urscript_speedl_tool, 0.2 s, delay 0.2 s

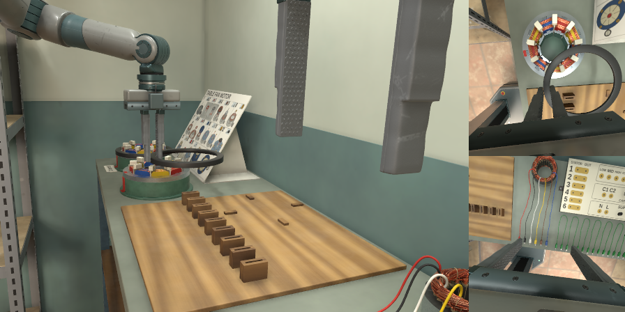R 78 45 293, 0 100 0, 37 0 -93, 128. L -198 210 940, 0 100 -1, 90 0 44, 18. Base. Camera 331, 1 21 98, 100 -3 0

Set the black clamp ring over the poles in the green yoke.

speedl(in_tool([0.000, -0.002, 0.000, 0.00, 0.00, 0.00]), a=5) # right
rq_move(0) # right
speedl(in_tool([0.169, -0.079, 0.012, 0.00, -0.02, -0.04]), a=5) # left
rq_move(255) # left
set_base([0.000, 0.000, 0.00])
